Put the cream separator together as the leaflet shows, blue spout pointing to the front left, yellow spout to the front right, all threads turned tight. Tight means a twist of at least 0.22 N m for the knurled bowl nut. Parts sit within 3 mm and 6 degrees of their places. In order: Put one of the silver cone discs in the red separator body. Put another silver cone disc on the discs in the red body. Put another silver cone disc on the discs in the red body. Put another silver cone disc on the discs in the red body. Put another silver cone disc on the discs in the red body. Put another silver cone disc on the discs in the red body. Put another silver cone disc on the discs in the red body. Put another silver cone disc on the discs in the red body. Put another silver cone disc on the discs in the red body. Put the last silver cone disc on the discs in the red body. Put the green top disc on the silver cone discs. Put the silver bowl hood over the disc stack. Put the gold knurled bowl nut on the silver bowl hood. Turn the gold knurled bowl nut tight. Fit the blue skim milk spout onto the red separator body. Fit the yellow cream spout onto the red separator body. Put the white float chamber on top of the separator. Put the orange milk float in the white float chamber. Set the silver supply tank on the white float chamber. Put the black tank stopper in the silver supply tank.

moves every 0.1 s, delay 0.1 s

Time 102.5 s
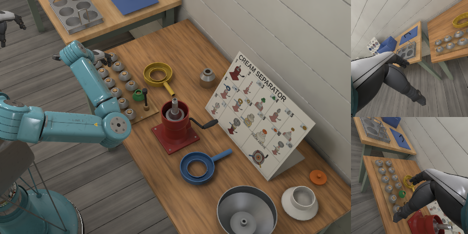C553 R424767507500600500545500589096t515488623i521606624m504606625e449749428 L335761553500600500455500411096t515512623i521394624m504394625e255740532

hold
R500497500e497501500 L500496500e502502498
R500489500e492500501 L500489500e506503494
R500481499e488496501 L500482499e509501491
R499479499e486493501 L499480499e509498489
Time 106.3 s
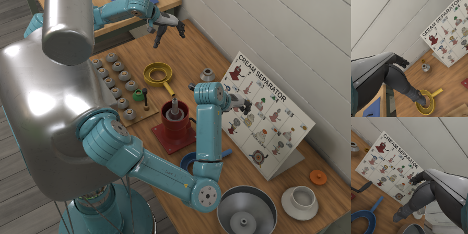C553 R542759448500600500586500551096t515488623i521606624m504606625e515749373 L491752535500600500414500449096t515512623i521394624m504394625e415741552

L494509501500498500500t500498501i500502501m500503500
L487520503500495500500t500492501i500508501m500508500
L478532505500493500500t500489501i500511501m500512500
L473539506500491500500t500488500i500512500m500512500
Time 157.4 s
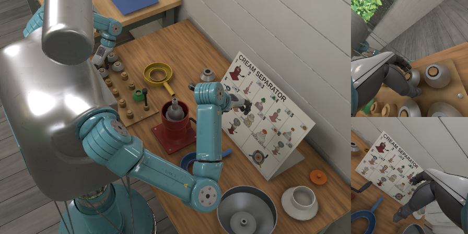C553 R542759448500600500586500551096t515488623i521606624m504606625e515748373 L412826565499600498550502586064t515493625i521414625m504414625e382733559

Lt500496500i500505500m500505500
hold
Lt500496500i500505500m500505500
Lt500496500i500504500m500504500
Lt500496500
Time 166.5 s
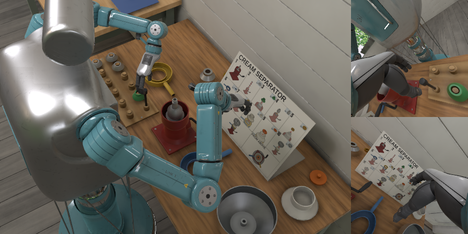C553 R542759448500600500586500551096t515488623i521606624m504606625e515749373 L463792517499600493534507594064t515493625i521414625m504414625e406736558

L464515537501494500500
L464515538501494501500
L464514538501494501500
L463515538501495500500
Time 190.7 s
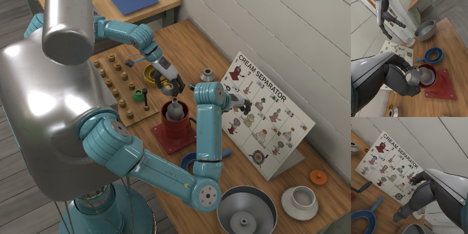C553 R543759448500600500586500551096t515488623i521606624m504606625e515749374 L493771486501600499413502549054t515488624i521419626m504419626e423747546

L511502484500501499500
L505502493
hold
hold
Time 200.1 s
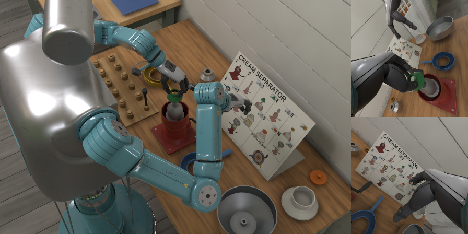C553 R542759448500600500586500551096t515488623i521606624m504606625e515749374 L497765481502600500404502527026t516474624i522435625m504433625e430748540

L500523499503500500500
L500523499502500500500e494506499
L500522500
L500519501
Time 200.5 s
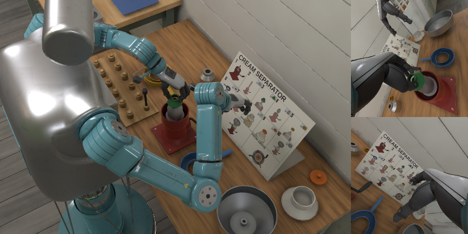C553 R542759448500600500586500551096t515488623i521606624m504606625e515749374 L497775481502600504404501526026t516474624i522435625m504433625e428750540

L499515501
L500510500
hold
hold
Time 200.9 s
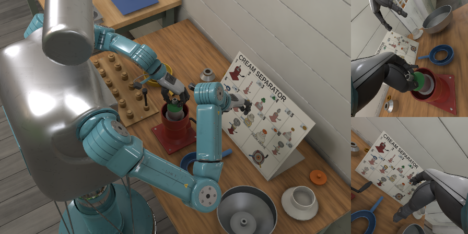C553 R542759448500600500586500551096t515488623i521606624m504606625e515749374 L497781481502600503404501526026t516474624i522435625m504433625e426752539

hold
Lt500496499i499502500
Lt500499500i500501500m500501500
Lt500501500i500499500m500499500
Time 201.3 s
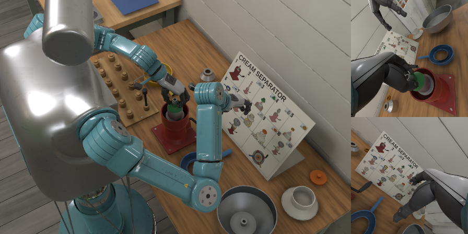C553 R542759448500600500586500551096t515488623i521606624m504606625e515749374 L497780481502600503404501527026t516475624i521434625m504433625e426752539

Lt500501500m500498500
Lt500502500i500498500m500498500
Lt500502500i500497500m500497500
Lt500505500i500494500m500494500
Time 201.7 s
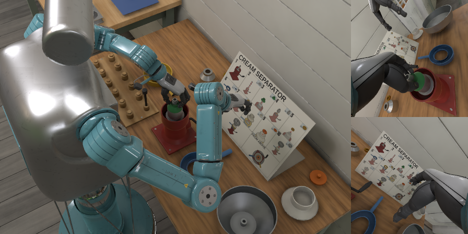C553 R542759448500600500586500551096t515488623i521606624m504606625e515749374 L497780481502600503404501527031t515477624i521432625m504430625e426752539

Lt500505500i500494500
Li500495500
hold
hold
hold
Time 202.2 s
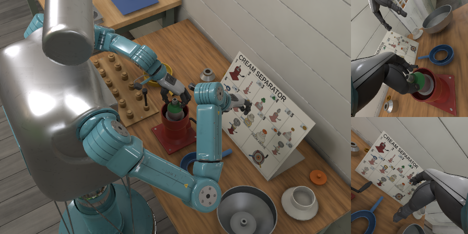C553 R542759448500600500586500551096t515488623i521606624m504606625e515749374 L497780481502600503404501527041t515482624i522425625m504425625e426752539

R500498500 L500499500i500499500
R498491497 L500490500
R496481494 L500479501
R495469490e514477494 L500472503
R493460488e521461488 L502468506
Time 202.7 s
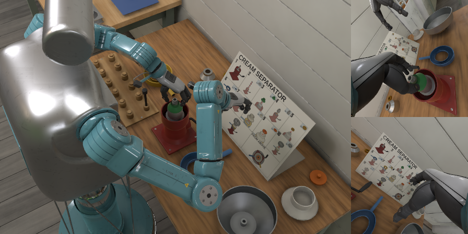C553 R541753447500600500586500551096t515488623i521606624m504606625e518744373 L497775482502600503404501527042t515482624i522425625m504425625e428749540

R492456486e521454485 L503464513500500501500
R491454485e518452486 L505461521
R492453485e514451486 L506459527499500501500
R492453485e510451486 L507458529
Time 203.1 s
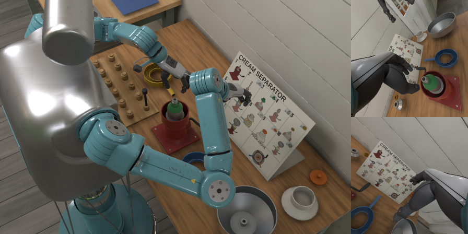C553 R538734441501600500586499551096t515488623i521606624m504606625e526724367 L498759488501600503404500527042t515482624i522425625m504425625e432741545

R492456486e506454488 L507458530
R492460487e503460490 L507458530
R494469490e500469492 L506459530499500501500
R496478493e499478494 L507459530
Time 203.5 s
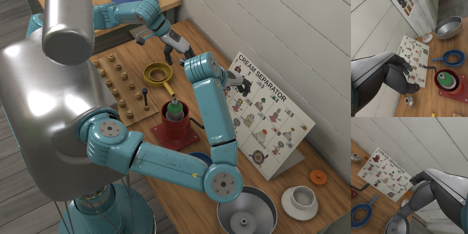C553 R534716434500600500586500551096t515488623i521606624m504606625e527708362 L501739502500600502404500527042t515482624i522425625m504425625e433730550

R498489497e499487496 L507458530
R500497499 L507459529499500500500
L507461528
L506464526
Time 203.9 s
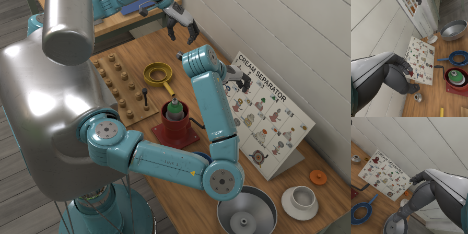C553 R534713433500600500586500551096t515488623i521606624m504606625e527704361 L504724513500600500404500527042t515482624i522425625m504425625e435719553

L504471520
L503480514
L502490507
hold
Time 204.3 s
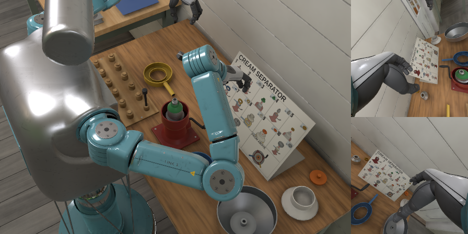C553 R534713433500600500586500551096t515488623i521606624m504606625e527704361 L505713521500600500404500527042t515482624i522425625m504425625e436713553

hold
hold
R500501500 L500502500
R500505501e502507503 L501506501499500501500e501506500
R501511501e503514504 L501511501e503512501
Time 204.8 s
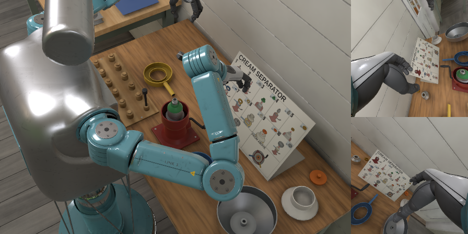C553 R534713433500600500586500551096t515488623i521606624m504606625e527705362 L505713521500600500404500527042t515482624i522425625m504425625e436714553

R501517501e505520505 L501517500e504519502
R501521500e505525505 L501521500e505524503
R501525500e506528505 L500525501e504527503
R501529500e505529503 L500529500e503529504
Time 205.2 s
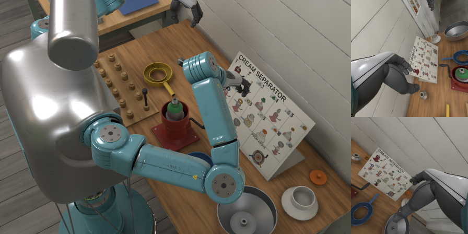C553 R534721434500600500586500551096t515488623i521606624m504606625e529716363 L506721521499600499404499527042t515482624i522425625m504425625e438723554

R500528500e505527502 L501528500e503528504
R500524500e506525503 L501524500e505526503
R500521500499500501500e506522504 L500521501e505524503
R500520500e506520503 L500520500e505522504
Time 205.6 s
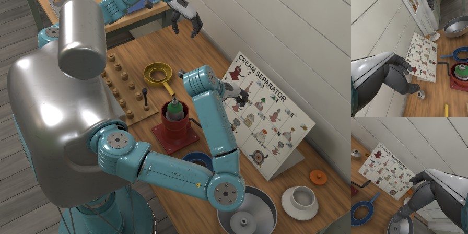C553 R534732434500600500586500551096t515488623i521606624m504606625e531727364 L506732521499600499404499527042t515482624i522425625m504425625e439735556

R500522500e505520500 L500522500e505523504
R501522500e505520500 L500522500e505523504
R501520501e505519500 L500520500e505522504
R500518500e505517500 L500519501e506520504
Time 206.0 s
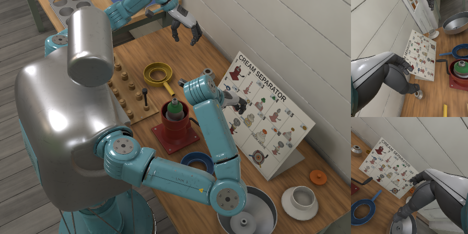C553 R535742434499600499586501551096t515488623i521606624m504606625e534735365 L506743521499600500404500527042t515482624i522425625m504425625e441745557

R499520500e505518500 L500520500e506522504
R500522500e505519499 L500521500e505522504
R500520500e505517500 L500520500e505521504
R500519500e505517500 L500519500e506520505
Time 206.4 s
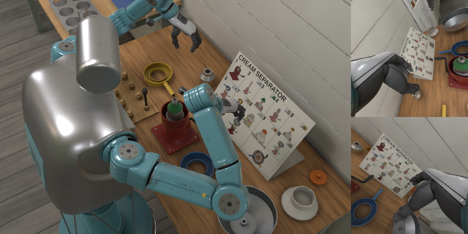C553 R534751434499600499586501551096t515488623i521606624m504606625e536742365 L506751521499600500404500527042t515482624i522425625m504425625e443754559

R500520500e506518500 L500520500e506521505
R500521500e506518500 L500521500e506522505
R500520500e506517500 L500520500e507521505
R499520500e506518500 L499520499e507521505
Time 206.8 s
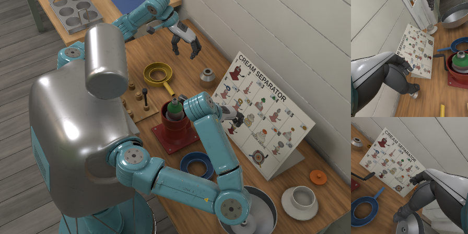C553 R534758434499600499586501551096t515488623i521606624m504606625e538750365 L506759521499600500404499527042t515482624i522425625m504425625e446763561

R499518499501500500500e506517501 L499518499e507520505
R499514499e507515503 L499514500e509517505
R499509499e506510504 L499508500e507511504
L499503499500500500500e503504502
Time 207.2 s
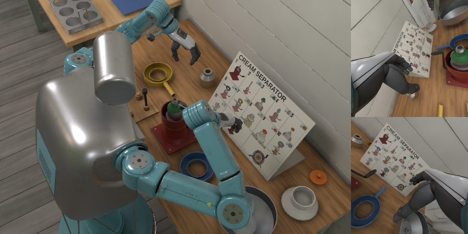C553 R534765434499600500586500551096t515488623i521606624m504606625e541756366 L506766521499600500404499527042t515482624i522425625m504425625e449770564

R499500500500500499500
hold
hold
hold
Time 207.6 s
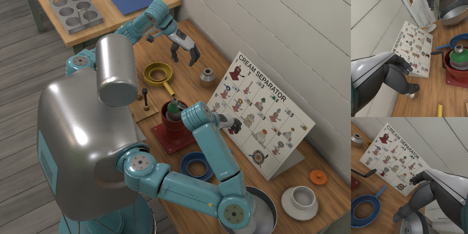C553 R534765434500600500586499551096t515488623i521606624m504606625e541756366 L505766521500600500404500527042t515482624i522425625m504425625e449770564

L506510507500503500500t500502500i500498500m500497500e490500506
L512519514500506500500t500508500i500493500m500492500e484505508
L518530523500510499500t500513500i500487500m500487500
L522536527500513499500t500516500i500484500m500484500
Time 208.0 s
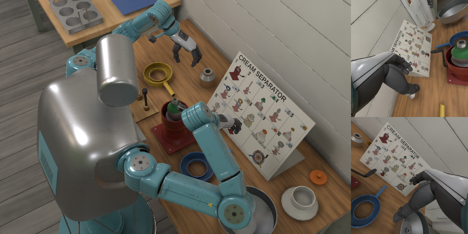C553 R534765434500600500586500551096t515488623i521606624m504606625e541756366 L509771525499600500405500532052t515487625i522420625m504419626e444773566

L525540530500514499500
L526541532500514499500
L526541532500515499500
L526540531500515499500
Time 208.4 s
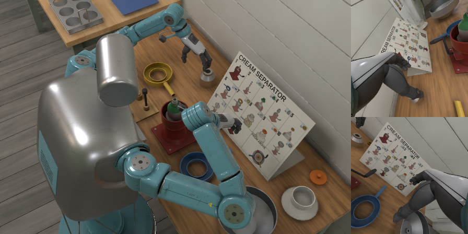C553 R534766434500600500586500551096t515488623i521606624m504606625e541756366 L521790539500600499416501554079t515500625i522406625m504406626e443780564

L525539529500514499500
L523537528501513499500
L519529522501511499500
L514520515501508499500
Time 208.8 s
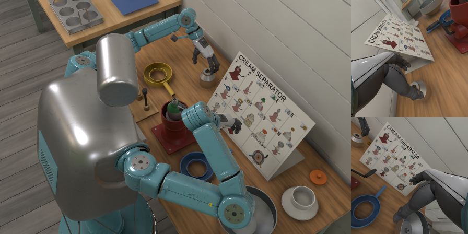C553 R534766434500600500586500551096t515488623i521606624m504606625e541756366 L530805551501600498427502568080t515500624i522406625m504406626e449782560

L507510507
hold
L500500500
hold
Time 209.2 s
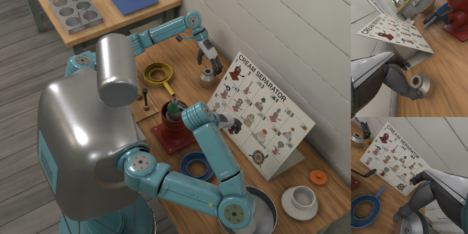C553 R534766434500600500586500551096t515488623i521606624m504606625e541756366 L532807553501600499430502571080t515500624i522406625m504406626e451781559

L500502500
L500510501
L500520502
L500527502
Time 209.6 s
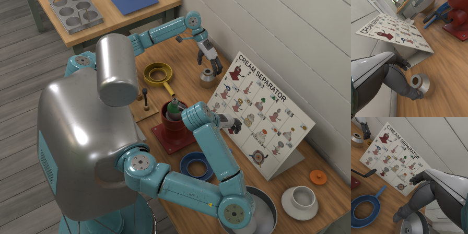C553 R534766434500600500586500551096t515488623i521606624m504606625e541756366 L532810553501600499429502571080t515500624i522406625m504406626e450783559

L500528501
L500523500
L500516499
L500508500
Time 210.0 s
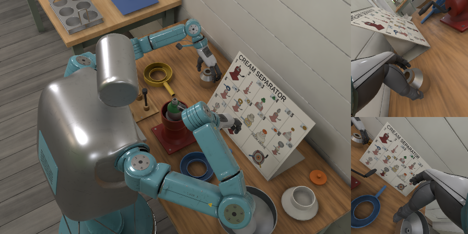C553 R534766434500600500586500551096t515488623i521606624m504606625e541756366 L532821553501600499429502571080t515500624i522406625m504406626e449787557

hold
hold
hold
Lt500495500i499507500m500505500
Lt500489500i499512500m500511500
